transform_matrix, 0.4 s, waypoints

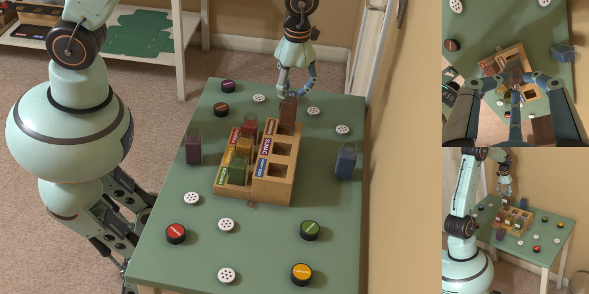R 491 -58 208, 0 0 -100, 40 -92 0, 31, tips 0 -22 146, 19 11 146, -22 13 146. Base. Camera 318 -1093 954, 0 74 -67, 100 0 0
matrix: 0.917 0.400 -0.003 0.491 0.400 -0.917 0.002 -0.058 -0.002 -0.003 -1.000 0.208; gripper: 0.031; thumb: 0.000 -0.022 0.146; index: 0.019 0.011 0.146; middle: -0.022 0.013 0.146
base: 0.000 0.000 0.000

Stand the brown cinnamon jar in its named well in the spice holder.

matrix: 0.917 0.400 -0.005 0.490 0.400 -0.917 0.002 -0.057 -0.003 -0.004 -1.000 0.200; gripper: 0.016; thumb: 0.000 -0.006 0.139; index: -0.001 0.001 0.136; middle: -0.002 0.001 0.136
